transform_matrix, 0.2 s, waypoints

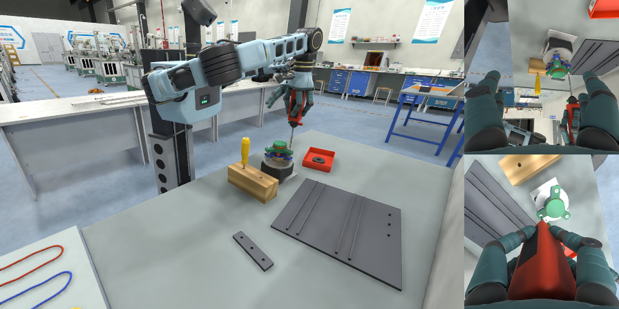R 492 -25 286, 0 2 -100, -66 75 2, 16, tips 19 -15 129, 19 17 130, -19 19 131, -19 -17 130. L 400 173 255, -6 -64 -76, 100 -10 0, 112, tips 19 66 131, 19 -66 131, -19 -66 131, -19 67 131. Base. Camera 610 -782 476, -39 81 -44, 90 44 2
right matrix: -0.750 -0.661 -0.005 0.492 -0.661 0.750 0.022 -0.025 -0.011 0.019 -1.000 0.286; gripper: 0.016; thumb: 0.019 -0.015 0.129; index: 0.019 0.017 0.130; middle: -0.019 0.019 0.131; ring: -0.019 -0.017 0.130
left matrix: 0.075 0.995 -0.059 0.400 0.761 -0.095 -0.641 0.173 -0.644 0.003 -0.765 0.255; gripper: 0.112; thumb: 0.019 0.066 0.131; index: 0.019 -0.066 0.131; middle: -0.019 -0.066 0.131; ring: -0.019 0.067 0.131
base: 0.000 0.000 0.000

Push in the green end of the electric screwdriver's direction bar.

right matrix: -0.750 -0.661 -0.004 0.492 -0.661 0.750 0.021 -0.025 -0.011 0.019 -1.000 0.279; gripper: 0.001; thumb: 0.018 0.011 0.114; index: 0.020 -0.025 0.101; middle: -0.018 -0.024 0.101; ring: -0.018 0.024 0.100
left matrix: 0.075 0.995 -0.059 0.400 0.762 -0.095 -0.641 0.173 -0.643 0.003 -0.766 0.255
